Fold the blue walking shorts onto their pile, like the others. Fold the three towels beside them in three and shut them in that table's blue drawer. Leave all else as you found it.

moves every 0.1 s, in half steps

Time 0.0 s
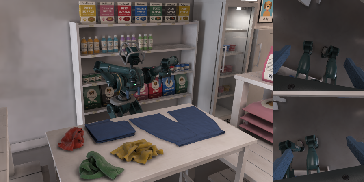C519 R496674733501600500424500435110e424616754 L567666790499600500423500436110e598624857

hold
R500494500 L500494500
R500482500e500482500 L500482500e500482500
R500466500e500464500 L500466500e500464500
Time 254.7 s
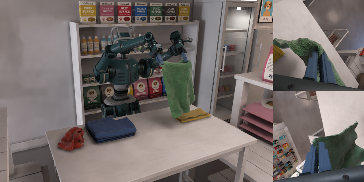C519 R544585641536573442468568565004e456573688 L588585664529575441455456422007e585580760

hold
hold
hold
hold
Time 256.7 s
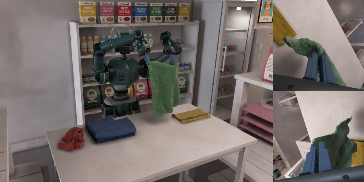C519 R522587655531584455463554575004e436568685 L566592678524585453461464415007e585578763

R447506546514500508500 L446516545511498508500e496488512
R447506546514500508500 L447516546511498508500
R449506547513500507500 L452516547511498508500
R451508551513500507500 L452516550511498508500
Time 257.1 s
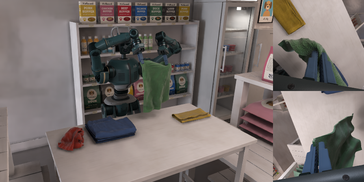C519 R511588666527589463460545580004e428568685 L556595688520590460464469412007e585576766

R454508553513500507500e465494507 L456514552511498508500
R453506555514500508500e467494511 L453514555511498508500
R450506563514500508500 L451512561511498508500
R448506569514500508500 L450512567513500509500e499492522
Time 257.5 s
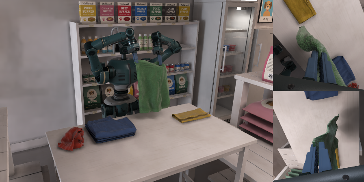C519 R501590678522593472458536584004e420567686 L546598700515593468467474409007e585576768

R447506570513500507500 L448510573513502509500e500490524
R448508573513500507500 L448510573513500509500e499492522
R449510572514500508500 L450512570511500508500e499494519
R454510565514500508500 L455514566513500509500e500494517
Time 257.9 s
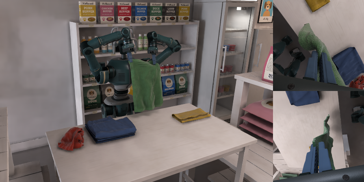C519 R491592693518596480457526586004e413566688 L536601716510596476467480408006e585574773

R460512555514500508500 L461516558513502509500
R469514547514500508500 L469518547513500509500
R480518532511500508500 L478522531511500508500
R487524518510500507500 L488528516510500507500
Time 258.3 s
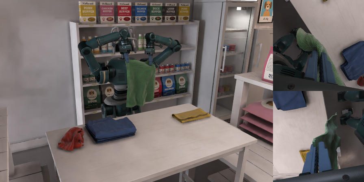C519 R485595702513598488456516588004e410566689 L530605725504599484468486406006e586574775

R494536508 L495540507
R499546502 L499550502
R500546500 L500546500
R500534500e491508496 L500532500e505508503
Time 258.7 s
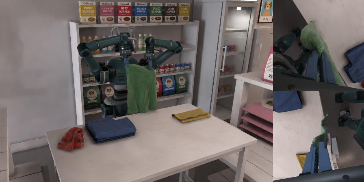C519 R485604703512599490456514588004e409569686 L530614725503599485468487406006e588577774

R500518500 L500516500
hold
L500500500
hold
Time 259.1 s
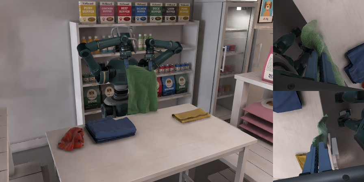C519 R485605703512599490456514588004e408569686 L530615725503599485468487406006e589577775

hold
hold
hold
hold
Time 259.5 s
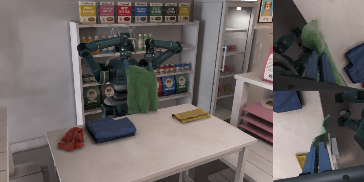C519 R485605703512599490456514588004e408569686 L530615725503599485468487406006e589577775

hold
hold
hold
hold
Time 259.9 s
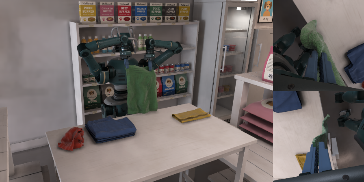C519 R485605703512599490456514588004e408569686 L530615725503599485468487406006e589577775

hold
hold
hold
hold
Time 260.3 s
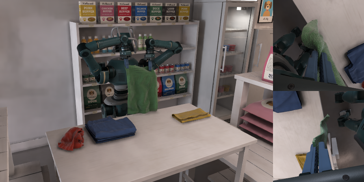C519 R485605703512599490456514588004e408569686 L530615725503599485468487406006e589577775

hold
hold
hold
hold
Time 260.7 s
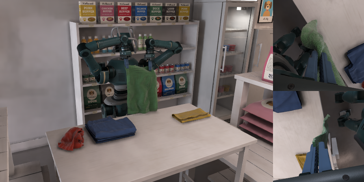C519 R485605703512599490456514588004e408569686 L530615725503599485468487406006e589577775

hold
hold
hold
hold
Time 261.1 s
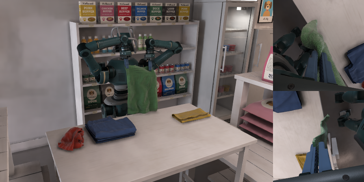C519 R485605703512599490456514588004e408569686 L530615725503599485468487406006e589577775

hold
hold
hold
hold
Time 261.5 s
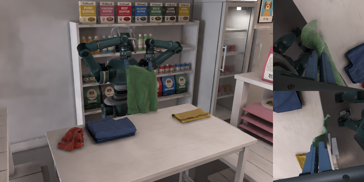C519 R485605703512599490456514588004e408569686 L530615725503599485468487406006e589577775

hold
hold
hold
hold
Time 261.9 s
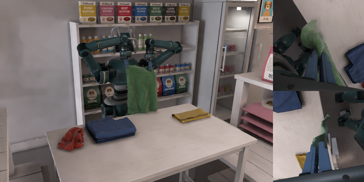C519 R485605703512599490456514588004e408569686 L530615725503599485468487406006e589577775

hold
hold
hold
hold
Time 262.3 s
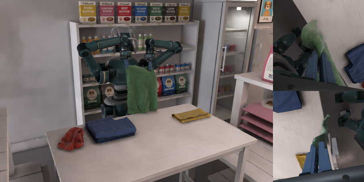C519 R485605703512599490456514588004e408569686 L530615725503599485468487406006e589577775

hold
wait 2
R495500507504500501500 L497500508504500501500
R491500516508500503500 L493500517508500503500
R487502525513500507500 L487502525513500507500
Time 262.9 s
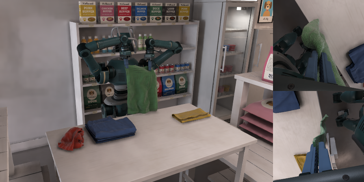C519 R484605704512599493456511589004e408570686 L529615727502599488468489406006e589577775

R484506530516500509500 L484506530516500509500
R485510528519500511500 L486510527520500510500
R488514521520500510500 L489516522520500510500
R495532511514500508500 L495534511514500508500e507512493
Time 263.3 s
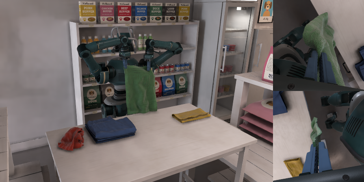C519 R481607710505600506455497589004e409571684 L526617732496600501469499405006e589579773

R500548500508500503500 L500548500508500503500e511514495
R506550492502500501500 L506550492e510516493
R507542483498500499500 L509542484497500498500e510514493
R514528470492500497500 L515530472492500497500e507512493
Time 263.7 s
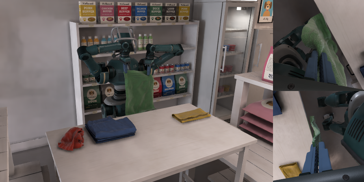C519 R482617708504600508455494589004e409574681 L527627731495600503469502405006e591582772

R522518459491500496500 L522520459491500496500e504508491
R527514448491500496500 L527514448491500496500e502508487
R531510439490500493500 L533510440490500493500e502508484
R535510434490500493500 L535510437490500493500e500510483
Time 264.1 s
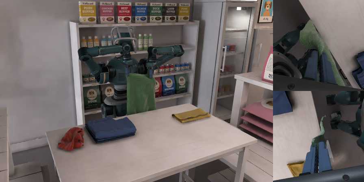C519 R487620698507600502455502589004e411576679 L532630721498600497469496405006e592584769

R536510432489500495500 L534510436490500493500e501510481
R534512436489500495500 L533512440491500496500e500510483
R530516440491500496500 L531516443491500496500e502510484
R528520447492500497500 L526520450492500494500e502510484
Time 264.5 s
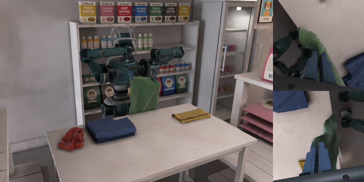C519 R494623684510599495455509589004e414578676 L539633708501600490468491406007e592586765

R526526450495500497500 L525526454e501512481
R526530453495500497500 L524530456497500498500e503514482
R524536453 L523534457496500499500
R524538456497500498500 L522538459494500498500
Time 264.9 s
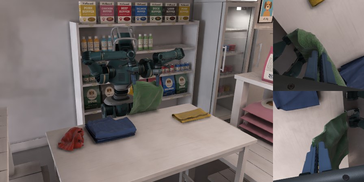C519 R499629674512599492456513589004e418582673 L544639698503599487468489406006e592589761

R521540456495500497500e513514489 L522540459495500497500
R523540455495500497500 L522540459495500497500
R523540455494500498500 L522538459
R524540456 L523540460497500498500
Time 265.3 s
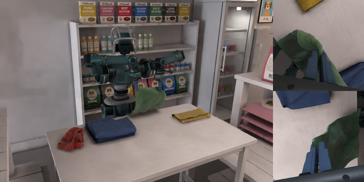C519 R504637664513598489456516588004e421585670 L548647689504599484468486406006e592593757

R524538456497500498500 L522538459495500497500
R523538455497500498500 L522536459
R523538455495500497500 L522536459497500498500
R524538456 L522536459497500498500
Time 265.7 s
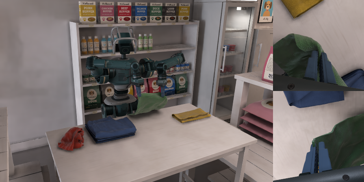C519 R509646655515598486456519588004e425590668 L552655680506598482468485407006e592597752

R525536454497500498500 L522536459494500498500
R524536453495500497500 L525538459e494514481
R523538455 L525536459497500498500
R523538455496500499500e526518494 L523534457497500498500
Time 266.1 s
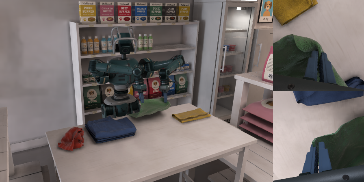C519 R513654645516597484456521587004e430595665 L557663671506598479468483407006e590601747

R525536454494500498500e528518495 L520534458495500497500
R525534454494500498500e528522495 L523536457495500497500
R523536455495500497500e526526494 L523534457495500497500
R524534453493500495500 L524532456492500497500
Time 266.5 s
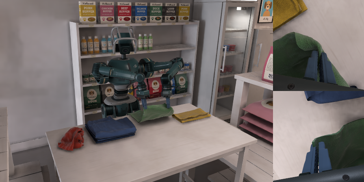C519 R518661635517597481457525587004e436600664 L561670662508597477467480407006e588605742

R524534453492500497500 L523532457491500496500
R526534453491500496500 L523532457491500496500
R525534451491500496500 L524530456493500495500
R525534451492500494500 L524530456493500495500
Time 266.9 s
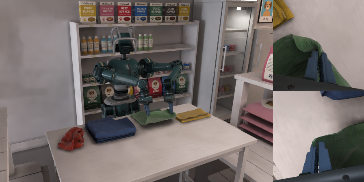C519 R524669625520595476457531585004e442606663 L566677653511595471467476409006e586610737

R525532451493500495500 L524528456491500496500
R523528457492500497500 L522528459492502497500
R520522462492500497500 L518522464493500495500
R515518472 L514516473495500497500
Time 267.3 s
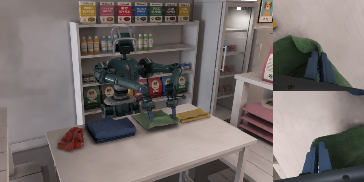C519 R528675616522593471458536584004e449612664 L571682644513593466466472410006e583615733

R510512480497500498500 L510510483
R505506489 L507504490
L502502497498500499500
R500500500
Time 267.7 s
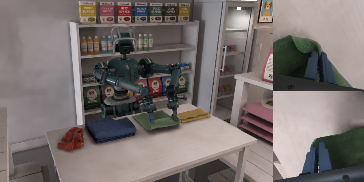C519 R529676613523593470458537583004e451615664 L572684641514593465466472411006e582617732

hold
hold
R497498505 L499498502
R495494511 L498498503
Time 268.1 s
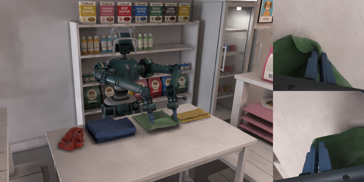C519 R529676614523593470458537583004e450614664 L572684642514593465465471411006e582617732

R492492519 L497498508
R489492526 L497498510
R485492531 L495498514
R483492534 L494498515
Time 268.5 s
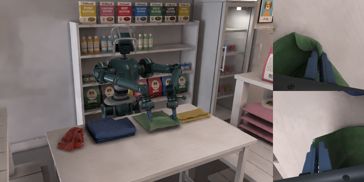C519 R527675619523592470458537583004e446611663 L571683644514593465465471411006e583616733

R484494536 L491498516
R484498536 L493500517
R484500536498500499500e478480499 L493502517
R483504534e477478501 L493502517499500502500
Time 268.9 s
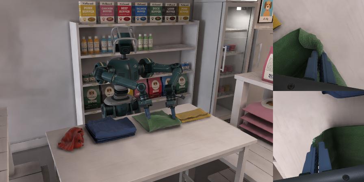C519 R524674627523592469459539583004e440607663 L569683648514593465465471411006e585615735

R483508534498500499500 L492504519
R484512533497500498500 L493506520
R486516534 L492508521
R486520534498500499500 L492508521
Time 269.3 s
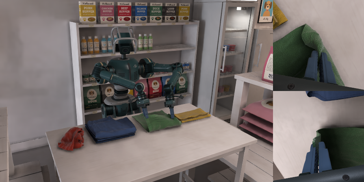C519 R521677634525591467459541582004e436604663 L568685652513593465466471411006e587614738

R486522534497500498500 L492510521
R485522531 L490512520
R485522531497500498500 L490512520
R486524530496500499500 L493512520
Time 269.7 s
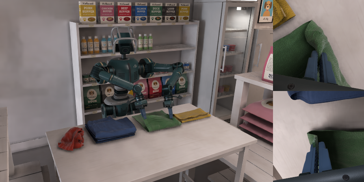C519 R518682640526590464460544580004e434604662 L566687656514593465466471411006e589614740

R486524530496500499500 L493512520
R486524530 L492514519e502494504
R487526528497500498500 L492516519e502496504
R489526526 L493514517
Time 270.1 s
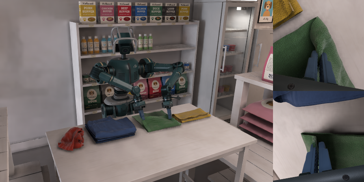C519 R515687646527588462460547579004e433605662 L564690660514593465466471411006e590614741

R489528526497500498500 L494516518
R489528526 L494518518
R488528523496500499500 L493518517
R492524519e504506498 L494514515
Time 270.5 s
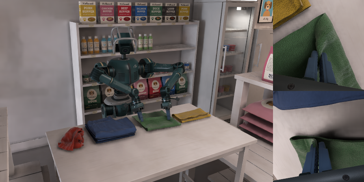C519 R513693651528587459461549578004e433608661 L563694664514593465466471411006e591615743

R494518515498500499500e506504499 L496510509
R496512509498500499500 L498508506
hold
R499502502
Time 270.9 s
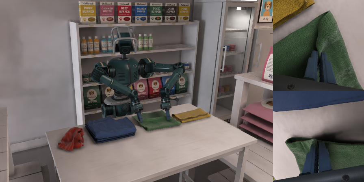C519 R513695653529586458461550577004e434609661 L563695665514593465466471411006e592615743

hold
R500500500
R500500500500500500504
R500500500502500501500 L500500500
R500502500502500501512
R499502502503500502500
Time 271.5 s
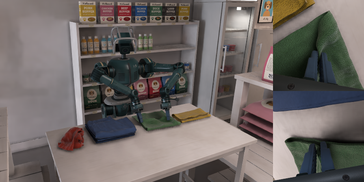C519 R513695653528587459461549578015e434609661 L563695665514593465466471411006e592615743

R497502505506500502517
R497500508509500504500
R495500511510500507509
R489500522511500508500
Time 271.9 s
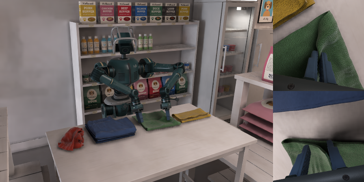C519 R512695655525590464460543580034e434608661 L563695665514593465466471411006e592615743

R482500532513502512500
R478500538515502513500
R480498542515502513503
R481490540512502511500
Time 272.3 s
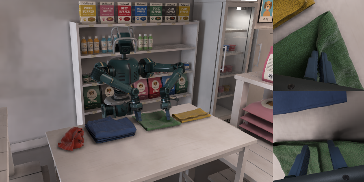C519 R508695662517595474458531585037e434607662 L563695665514593465466471411006e592615743

R483482537511500508500
R483474534511500508500e495478507
R484468533511500508500
R486470534510500510500
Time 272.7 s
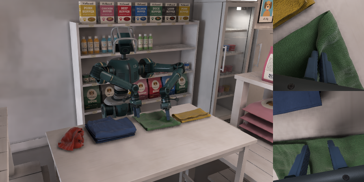C519 R504690670511598481456522587037e433603663 L563695665514593465466471411006e592615743

R484474536509502509503
R484484536507500507500
R486492537507500505500
R485502538
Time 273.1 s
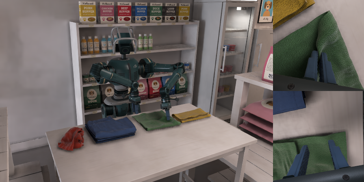C519 R501686678507599487455515588040e433601663 L563695665514593465466471411006e592615743

R487506540
R488508538
R490508535
R491508526
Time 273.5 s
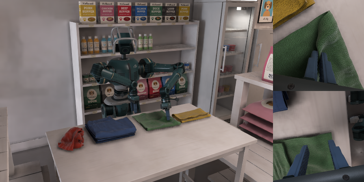C519 R499688686506599487456514588040e434601664 L563695665514593465466471411006e592615743

R496508517
R499506509
R499502504
hold
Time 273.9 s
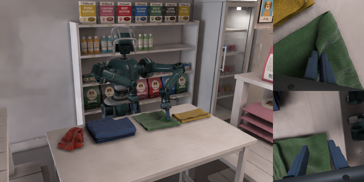C519 R499689688506599487456514588040e435601664 L563695665514593465466471411006e592615743

hold
L502494497503500500500
L506488492508498499500
L507482487512498497500
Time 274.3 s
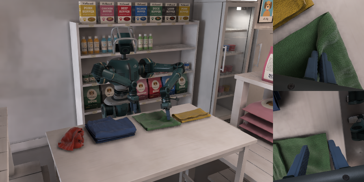C519 R499689688506599487456514588040e435601664 L563694664514593467466473410006e591615742

L506478485518498496500
L509474484522496493500
L510472483525496493500
L508474486525496493500
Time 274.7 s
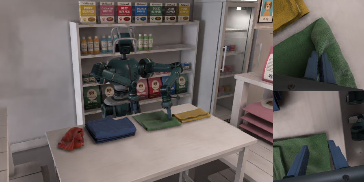C519 R498689688506599487456514588040e435601664 L565689661519596482467489406006e585613736

L505478489525496493500
L505484493525496493500
L503490495526496494500
L501496498526496494500
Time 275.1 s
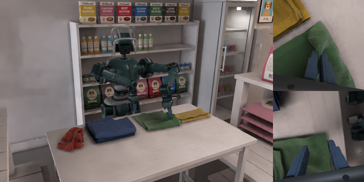C519 R498689688506599487456514588040e435601664 L566685659523597500470507405006e577613728

L499500502525498493500
L499500504526500491500
L499500509526500491500
L496504512526502494500
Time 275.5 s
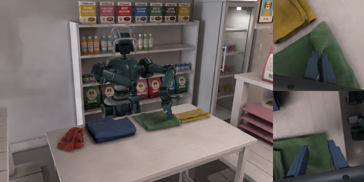C519 R498689688506599487456514588040e435601664 L565685660529594518471526408006e567616721

L496506517526502494500
L496508517523500495500
L494510515519500494500
L495508514515500496500
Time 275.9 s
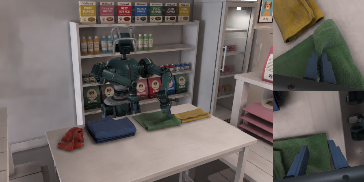C519 R498689688506599487456514588040e435601664 L564687663532589533472543414006e560620717

L497506510510500497500
L498504506506500499500
hold
L500500500
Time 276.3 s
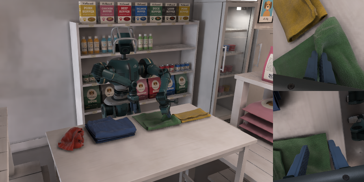C519 R498689688506599487456514588040e435601664 L564688665533587537472547416006e558622716

hold
L500500500
L496506502
L494514505497500500500
L491524509496500502500
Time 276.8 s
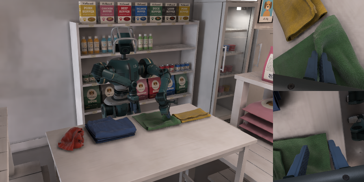C519 R498689688506599487456514588040e435601664 L563689665533587536472546416006e559622716

L489530509495500504500
L487532508494498505500
L488528506491498506500
L492520504487498508500
